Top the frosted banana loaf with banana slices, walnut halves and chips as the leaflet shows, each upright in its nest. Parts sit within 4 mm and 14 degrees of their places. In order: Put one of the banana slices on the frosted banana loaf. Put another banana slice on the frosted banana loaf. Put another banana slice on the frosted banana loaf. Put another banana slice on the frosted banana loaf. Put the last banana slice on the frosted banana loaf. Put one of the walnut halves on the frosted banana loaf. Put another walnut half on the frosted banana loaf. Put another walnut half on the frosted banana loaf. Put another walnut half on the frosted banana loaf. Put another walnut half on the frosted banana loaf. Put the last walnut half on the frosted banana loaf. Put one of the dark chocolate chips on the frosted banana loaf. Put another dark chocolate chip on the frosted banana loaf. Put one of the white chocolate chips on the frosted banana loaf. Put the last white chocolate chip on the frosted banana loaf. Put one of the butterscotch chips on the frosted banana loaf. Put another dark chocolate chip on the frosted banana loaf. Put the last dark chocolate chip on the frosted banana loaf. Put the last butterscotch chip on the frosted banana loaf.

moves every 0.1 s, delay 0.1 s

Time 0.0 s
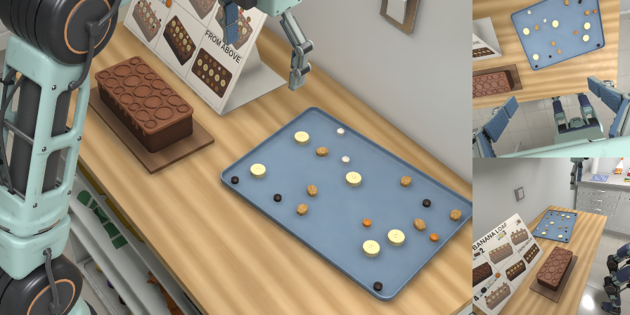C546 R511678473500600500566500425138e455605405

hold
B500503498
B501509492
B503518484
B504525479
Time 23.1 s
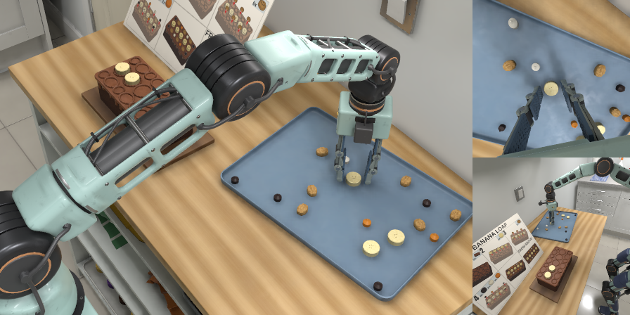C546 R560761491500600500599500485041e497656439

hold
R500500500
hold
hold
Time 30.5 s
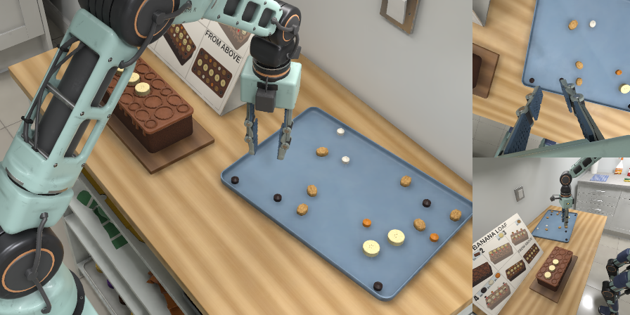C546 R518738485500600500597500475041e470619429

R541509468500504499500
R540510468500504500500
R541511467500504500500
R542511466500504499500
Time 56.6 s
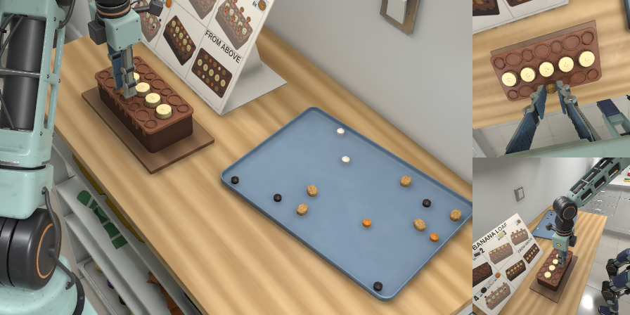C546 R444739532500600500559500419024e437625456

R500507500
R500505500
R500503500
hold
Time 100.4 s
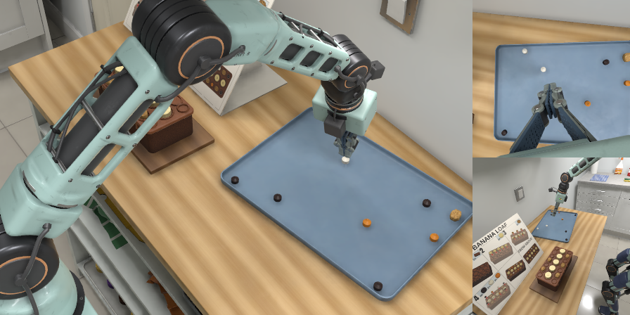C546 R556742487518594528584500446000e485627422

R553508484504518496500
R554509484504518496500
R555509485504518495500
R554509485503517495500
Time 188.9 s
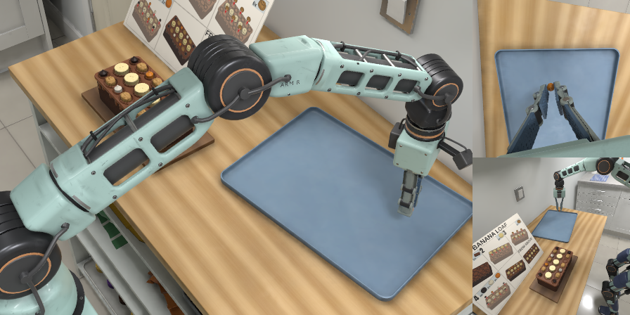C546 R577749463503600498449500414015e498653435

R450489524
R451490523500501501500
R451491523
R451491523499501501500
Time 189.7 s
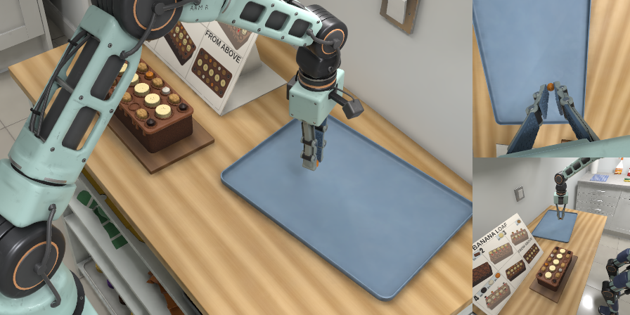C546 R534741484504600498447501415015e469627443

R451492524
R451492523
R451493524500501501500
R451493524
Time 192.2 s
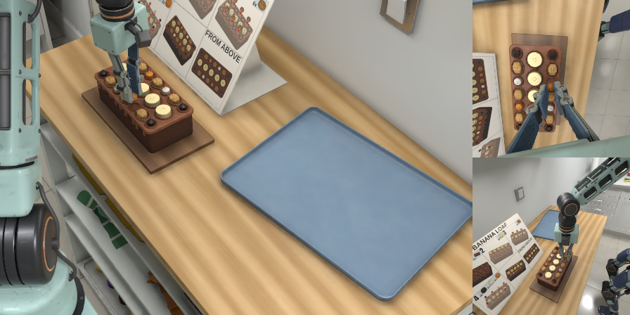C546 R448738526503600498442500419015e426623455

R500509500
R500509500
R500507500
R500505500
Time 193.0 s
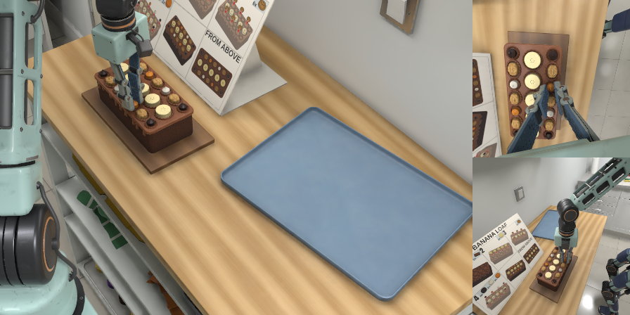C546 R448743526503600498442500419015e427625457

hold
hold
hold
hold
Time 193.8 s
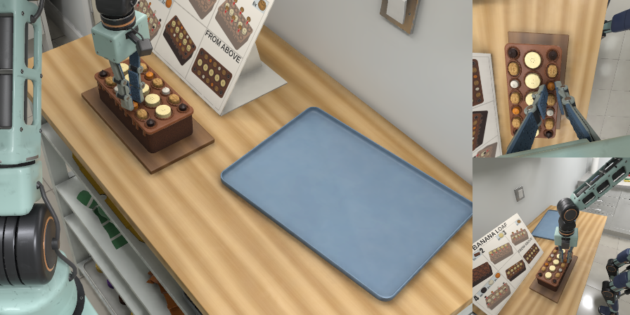C546 R448742526503600498442500419019e427624456

R500469500501500500540
R500463499500500501540
R500460500500500501540
R501462500501500502540
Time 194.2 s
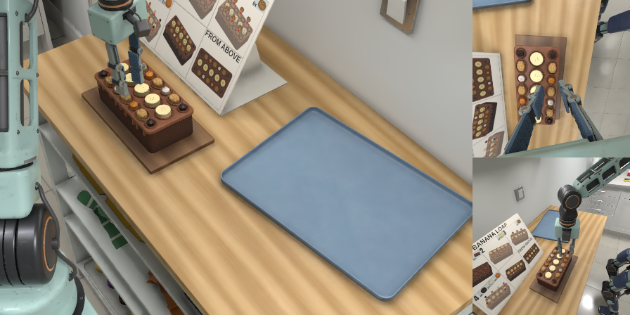C546 R448729526502600499442500419041e426619451

R500468500501500502540
R500474500500500501540
R500484500500500500540
R500490500500500500540
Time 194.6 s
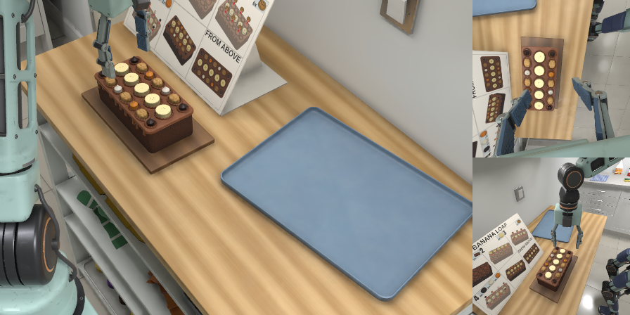C546 R448715526500600500442500419097e427615446

R500495500500500500527
hold
hold
hold
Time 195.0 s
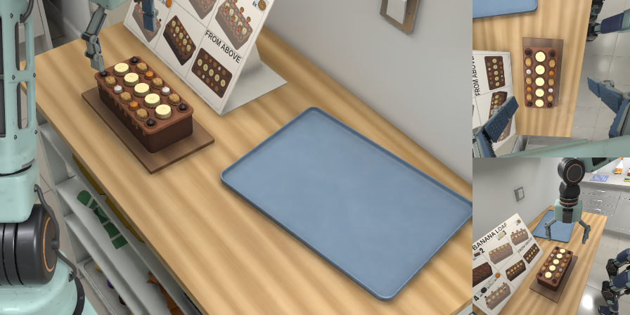C546 R448712526500600500442500419138e427615445

hold
hold
hold
hold
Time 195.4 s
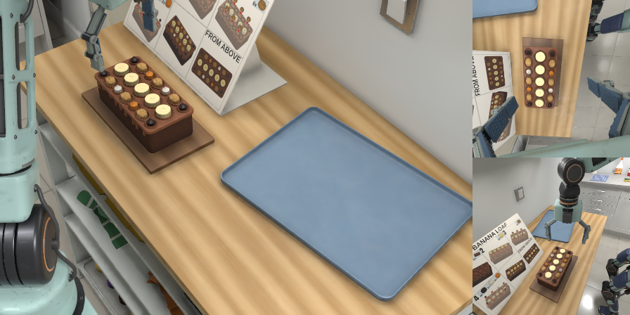C546 R448712526500600500442500419138e427615445

hold
hold
hold
hold
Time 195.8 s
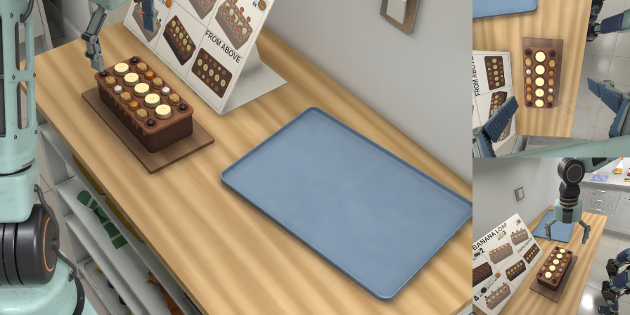C546 R448712526500600500442500419138e427615445

done
